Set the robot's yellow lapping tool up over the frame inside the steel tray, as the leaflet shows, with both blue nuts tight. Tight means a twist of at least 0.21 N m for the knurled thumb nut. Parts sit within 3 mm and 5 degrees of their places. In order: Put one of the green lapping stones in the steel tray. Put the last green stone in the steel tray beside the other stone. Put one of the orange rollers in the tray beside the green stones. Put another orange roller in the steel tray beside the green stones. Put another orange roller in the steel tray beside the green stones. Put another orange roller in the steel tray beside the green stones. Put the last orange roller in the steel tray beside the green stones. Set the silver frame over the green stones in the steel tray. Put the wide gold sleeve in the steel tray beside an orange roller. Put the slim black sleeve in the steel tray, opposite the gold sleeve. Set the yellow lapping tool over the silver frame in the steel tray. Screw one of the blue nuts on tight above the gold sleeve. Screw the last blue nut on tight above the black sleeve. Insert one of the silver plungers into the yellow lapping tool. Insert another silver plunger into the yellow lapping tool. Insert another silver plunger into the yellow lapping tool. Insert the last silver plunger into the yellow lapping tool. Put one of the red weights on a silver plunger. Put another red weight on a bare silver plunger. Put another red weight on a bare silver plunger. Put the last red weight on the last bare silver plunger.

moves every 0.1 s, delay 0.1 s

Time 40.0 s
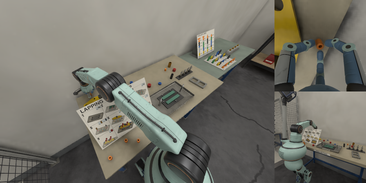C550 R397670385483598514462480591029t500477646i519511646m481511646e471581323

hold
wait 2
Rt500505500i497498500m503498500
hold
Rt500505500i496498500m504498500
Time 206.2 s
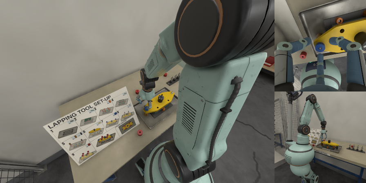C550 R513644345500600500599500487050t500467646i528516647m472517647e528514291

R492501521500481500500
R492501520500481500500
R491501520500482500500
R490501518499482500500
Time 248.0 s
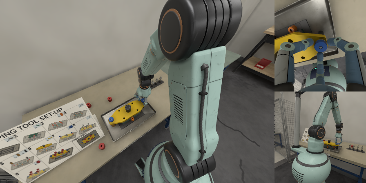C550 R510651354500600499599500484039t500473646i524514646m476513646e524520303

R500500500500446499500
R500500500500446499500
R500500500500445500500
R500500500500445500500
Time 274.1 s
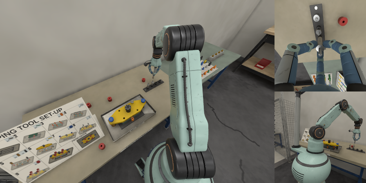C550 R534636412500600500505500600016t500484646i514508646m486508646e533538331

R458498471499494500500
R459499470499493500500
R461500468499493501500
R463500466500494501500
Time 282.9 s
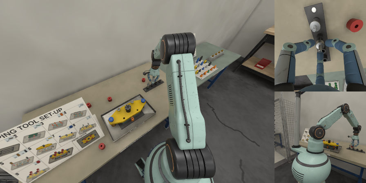C550 R534659411500600500513500599028t500477646i518511645m481511645e534547339

Rm498501501
hold
Rt500504500i498498501m503499501
Rt500505500
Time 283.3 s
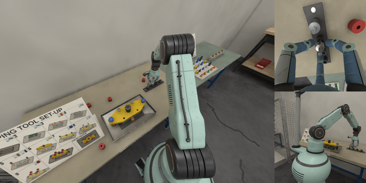C550 R534661411500600500513500599030t500477647i520511646m480511646e534548339

Rt500505500i496498500m504498500
Rt500505500i495498500m505497500
Rt500505500i495498500m505497500
Rt500503500i496498500
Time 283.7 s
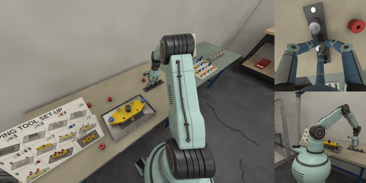C550 R534661411499600500513500599021t500482647i516509647m484510647e534548339

Rt500503498i496497497m505497497
Rt500509495i489493493m512493493
Rt500515492i482490489m518489488
Rt500516492i481490489m519489488
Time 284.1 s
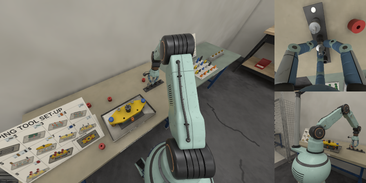C550 R534661411500600500513500599019t500483647i515508647m485509647e534548339

Ri482490489
Rm518489489
Rt500514493
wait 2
R500491500
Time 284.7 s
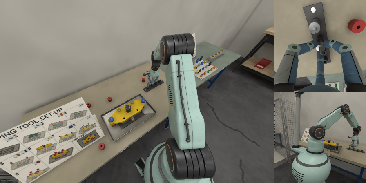C550 R534661411499600500513500599016t500484646i514508646m486508646e534548339

R500480500
R500471499
R499465497
R496459491
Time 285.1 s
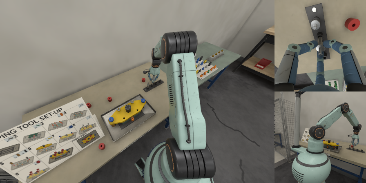C550 R534653411499600500513500599016t500484646i514508646m486508646e534544336

R492456483
R487462472
R483471463
R480483457
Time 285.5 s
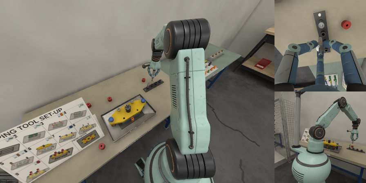C550 R531636403499600501513500599016t500484646i514508646m486508646e532533325

R478493453
R478498452
R478500452
R478501452
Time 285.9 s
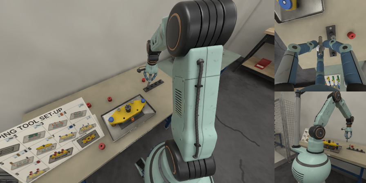C550 R522631386500600501513499599016t500484646i514508646m486508646e529522309

R478500452
R478500453
R478501453
R479502455
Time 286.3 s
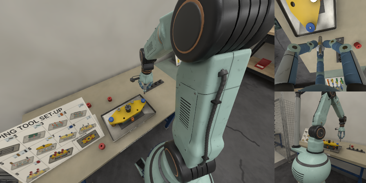C550 R513631365500600501513499599016t500484646i514508646m486508646e528515294

R480503458
R483506464
R486510471
R490513480
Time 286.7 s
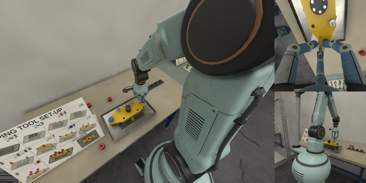C550 R503633344500600501513499599016t500484646i514508646m486508646e529512284

R494514487
R497510494
R499503499
hold
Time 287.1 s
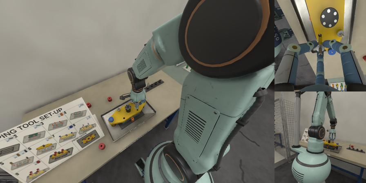C550 R500638337500600500513500599016t500484646i514508646m486508646e528512284

hold
R500505499
R500509499
R500508500
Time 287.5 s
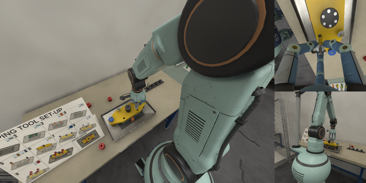C550 R500639337500600500513500599016t500484646i514508646m486508646e527512285

R500505500
R500504500
R500504500
R500505500
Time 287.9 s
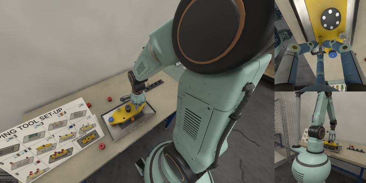C550 R500642337500600500513500599016t500484646i514508646m486508646e526513287

R500506500
R500508500t500515492i483489490m517488489
R500510500
R500513500
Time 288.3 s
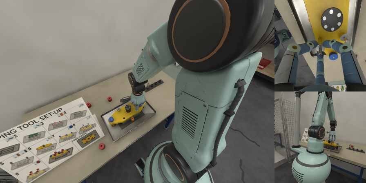C550 R500645337500600500513500599016t500484646i514508646m486508646e525514289

R500516500
R500513500
R500508499
R500504499
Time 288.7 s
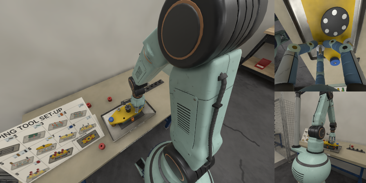C550 R500651337500600500513500599016t500484646i514508646m486508646e522516294

hold
hold
Rt500511495i487492493m514491492
Rt500504498i496497498m505497498
Rt500499500i501500500m499500500
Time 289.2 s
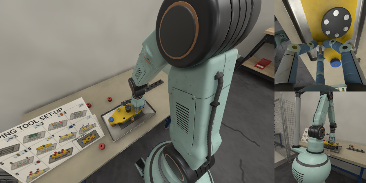C550 R500652337500600500513500599017t500484646i514508646m486508646e522516294

Rt500497500i503502500m497502500
Rt500495500i504503500m496502500
Rt500492500i507504500m493504500
Rt500494500i505503500
Rm496502500
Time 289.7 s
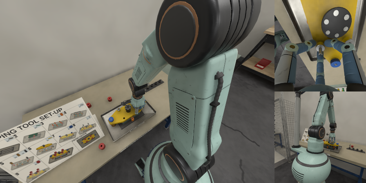C550 R500652337500600500513500599027t500479646i518511646m482510647e522516294

Rm499501500
hold
hold
R500491500t500497500i502501500m498501500
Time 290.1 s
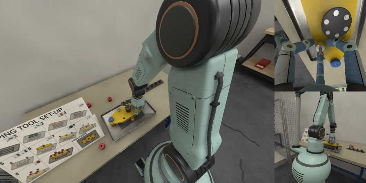C550 R500652337500600500513500599034t500475646i522512646m478513647e522516294

R500481501
R501473502500501500500t500498500
R503471506
R508476521
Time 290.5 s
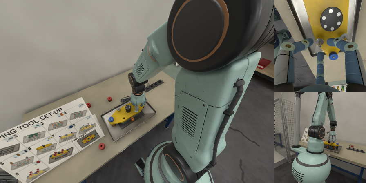C550 R500643338500600500514500599039t500472646i523513646m477514647e525514289

R513485536499502500500
R516493545500503499500
R517497546500502499500
R517499546500502500500
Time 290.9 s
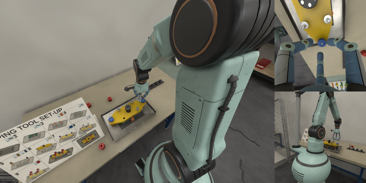C550 R506637354500600499517501599039t500472646i523513646m476514647e527515291

R516500546501503500500
R516501546501503499500
R517501546501502499500
R517501546501503500500
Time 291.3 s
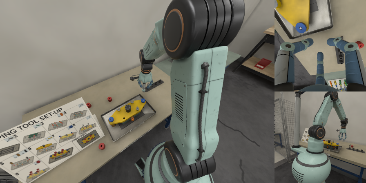C550 R513637374500600499521501598039t500472646i523513646m476514647e526520305

R517502545501503500500
R516505542501502499500
R514508539501502499500
R511513532501502500500
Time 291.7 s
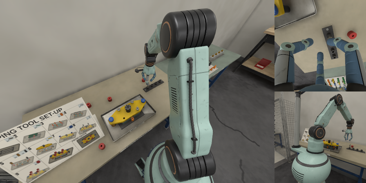C550 R521638394500600499524501597039t500472646i523513646m476514647e528528319

R509518524
R506520515501501500500
R503519508
R501512503
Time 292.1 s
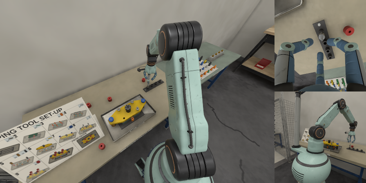C550 R524645402500600499526501596039t500472646i523513646m476514647e529537329

hold
hold
hold
R499509501t500501500i498499500m502499499
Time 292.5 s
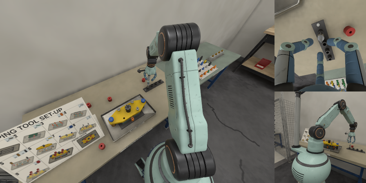C550 R524648403500600500527500596039t500472646i523513646m476514647e529538330

R498519501t500506498i492496497m509495497
R499523501t500502499i498499499m503498499
R500522500t500507498i492495497m509495497
R500518500t500500501i500500501m500500501
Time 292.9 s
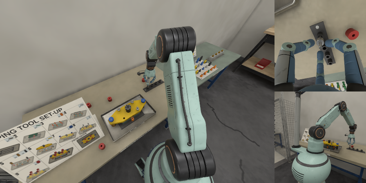C550 R524656404500600500527500596029t500476645i519511645m481511645e529541333

R500513500t500506498i493496497m507496497
R500507500t500499501i501501501m499501501
Rt500498501i504502502m496502502
Rm493504503
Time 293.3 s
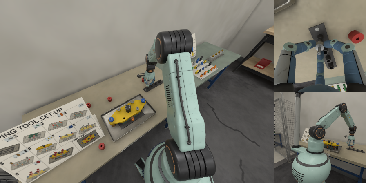C550 R524661404500600500527500596022t500479645i516509644m485509644e528544335

Rt500502501i500500502m501499502
hold
Rt500504500i496498500
Rt500505500i496498500m505497500
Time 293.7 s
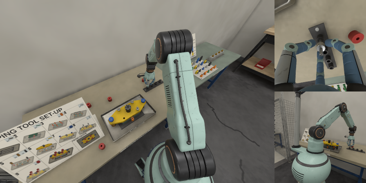C550 R524661404500600500527500596025t500480646i518510647m483510647e528544335

Ri496498500m505497500
Rt500504500i496498500m505497500
Rt500502499i496498498m505497497
Rt500508496i489493494m512493493
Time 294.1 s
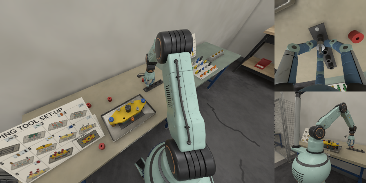C550 R524661404500600500527500596019t500482647i516509647m486508648e528544335

Rt500513493i482490489m518490488
Rt500515492i481489488m519489487
Ri482490489m518490488
hold
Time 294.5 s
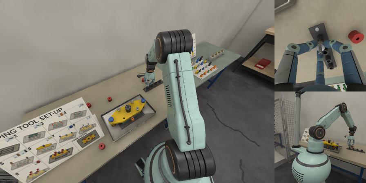C550 R524661404500600500527500596016t500483646i515508646m487507646e528544335

Rm518490489
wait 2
R500491500
R500480500
R500471500
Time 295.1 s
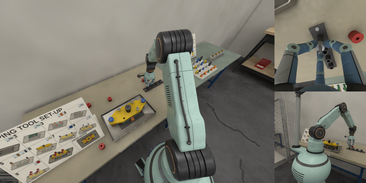C550 R524659403500600500526500596016t500484646i515509646m487507646e529543335

R500464499
R498457496500499500500
R496454492500498500500
R491455483
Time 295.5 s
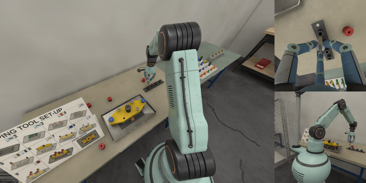C550 R524647403500600500526500596016t500484646i515509646m487507646e529536328

R485460474499499500500
R480471465499498500500
R477482459
R475492456500498500500
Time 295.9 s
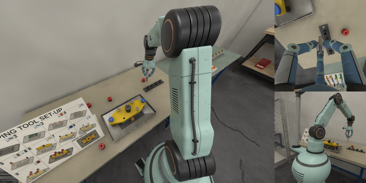C550 R518627392500600501523499597016t500484646i514509646m487507646e528525314

R474497455
R474500454499498500500
R474500454
R474500455499498500500i483488489
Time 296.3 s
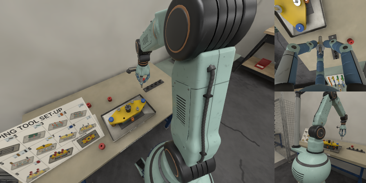C550 R508625375500600501521499598016t500484646i514509646m487507646e526518299

R474500455499498501500
R474500454499498501500
R475500454499498500500
R474501455499498500500
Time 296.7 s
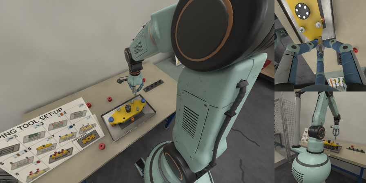C550 R495625352500600501518499598016t500484646i515508646m487507646e527513287

R474503456
R476506458499499501500
R478511461499498501500
R483517470
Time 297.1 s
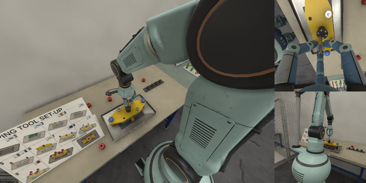C550 R484626333501600501516499599016t500484646i515508646m487507646e529511279

R487521479499499501500
R491522487
R496520493
R499511498
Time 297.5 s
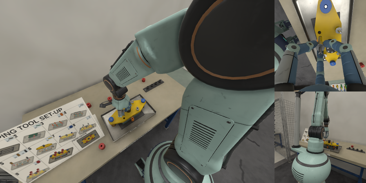C550 R478635323501600501514499599016t500484646i515508646m487507646e525512281

hold
R500500500
hold
hold
R500503501499500501500
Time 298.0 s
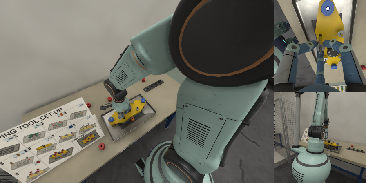C550 R477638322500600500514500599016t500484646i515508646m487507646e524513282

R501506501499500502500
R501507501
R500506500
R500505500
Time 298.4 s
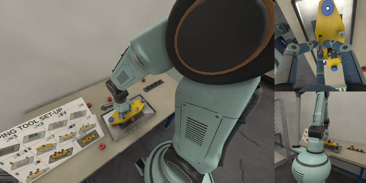C550 R478639322498600499514501599016t500484646i515508646m487507646e523513283

R500504500
R500504500
R500505500i482489489m517490490
R500506500
